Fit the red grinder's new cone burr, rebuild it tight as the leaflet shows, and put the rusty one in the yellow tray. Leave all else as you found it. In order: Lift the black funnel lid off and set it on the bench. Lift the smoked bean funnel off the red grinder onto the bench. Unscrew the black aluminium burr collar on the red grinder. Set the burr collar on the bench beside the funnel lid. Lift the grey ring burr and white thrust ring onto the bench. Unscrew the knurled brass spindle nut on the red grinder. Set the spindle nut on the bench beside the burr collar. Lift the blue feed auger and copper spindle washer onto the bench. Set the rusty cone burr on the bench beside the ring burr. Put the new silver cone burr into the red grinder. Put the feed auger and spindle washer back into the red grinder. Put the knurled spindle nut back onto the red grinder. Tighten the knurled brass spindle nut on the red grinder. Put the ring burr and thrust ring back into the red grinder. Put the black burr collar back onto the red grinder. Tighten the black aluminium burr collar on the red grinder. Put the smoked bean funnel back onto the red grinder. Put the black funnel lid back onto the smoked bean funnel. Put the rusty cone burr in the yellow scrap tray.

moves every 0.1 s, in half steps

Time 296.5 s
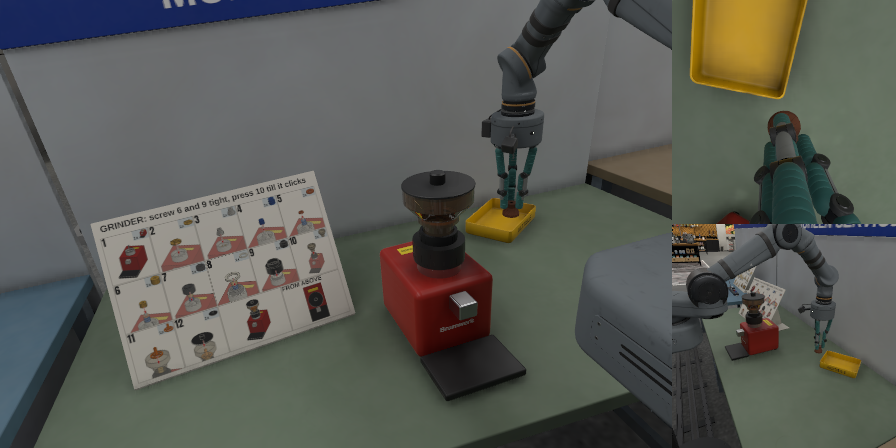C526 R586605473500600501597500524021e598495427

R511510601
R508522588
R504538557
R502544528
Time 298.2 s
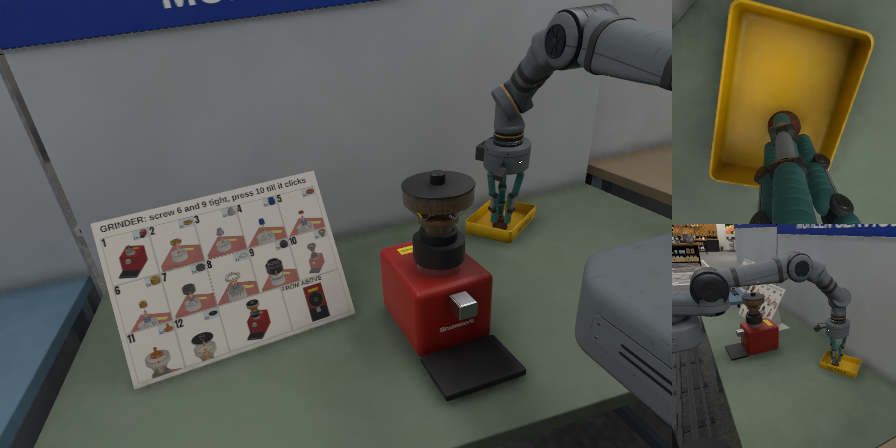C526 R588625495500600510597498524021e597520439

hold
hold
hold
hold
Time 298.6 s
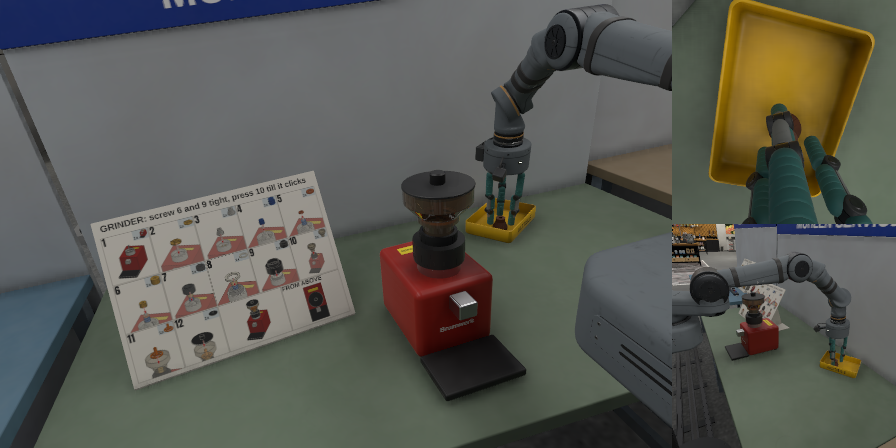C526 R588626495500600510597498524040e597520439

hold
R501482498
R501450496
R501418488500500500530
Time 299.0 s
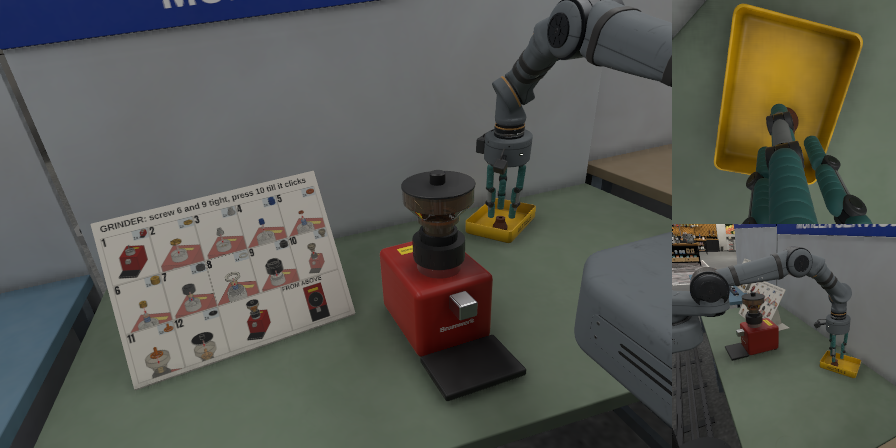C526 R588618494500599510597498524040e597516438

R500400479
R502396471e514420460
R502398463
R503410459
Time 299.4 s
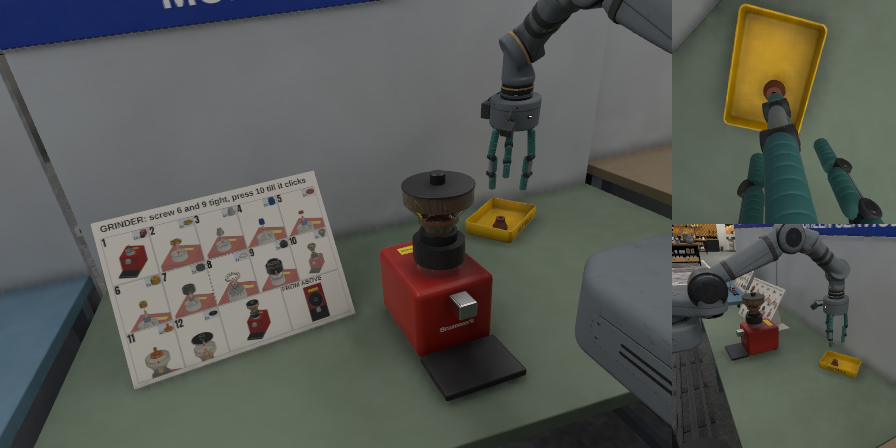C526 R589596488499599511597498524066e600498430

R502428465
R500454477
R501482490
hold
